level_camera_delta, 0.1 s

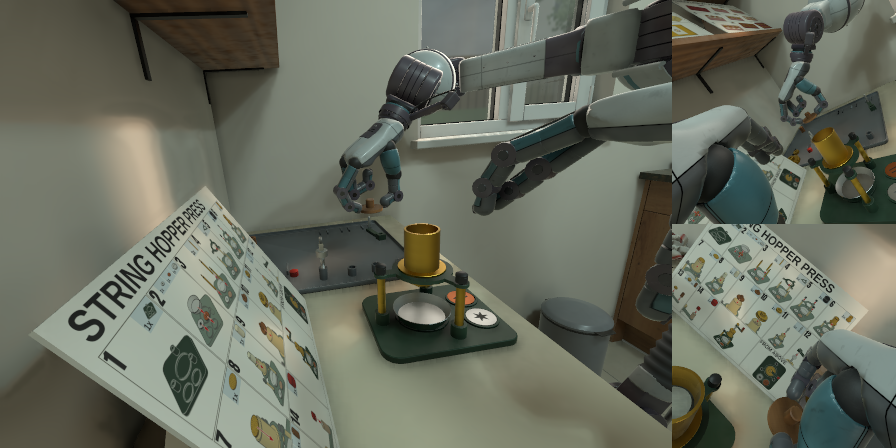R 55 153 562, -1 100 1, -91 0 -41, 25, tips 24 27 134, 25 89 135, 9 56 78. L 197 109 251, -27 90 35, 54 45 -71, 119, tips 21 14 152, 30 -130 154, 6 -130 154. Base. Camera 344, -2 30 95, 100 7 0

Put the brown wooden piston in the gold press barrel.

R534491458499492499485t501511497i502489496m500500500 L500500500t500500500i500500500m500500500 B500500500
